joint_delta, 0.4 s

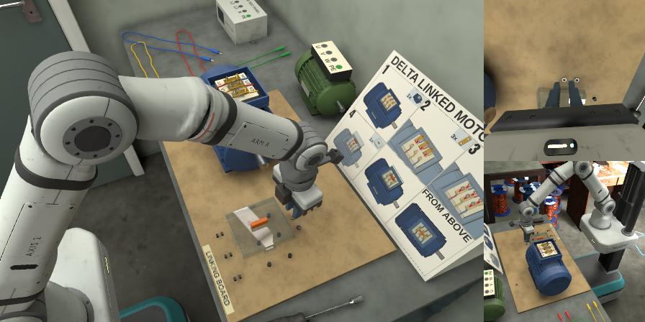R joints -3 34 99 0 47 -5, 610 33 55, 0 1 -100, 14 -99 -1, 16. Torso joints 402. Base. Camera 374 -309 754, 21 59 -78, 92 -39 -5

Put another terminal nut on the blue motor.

R500507506500486526500 B500500500
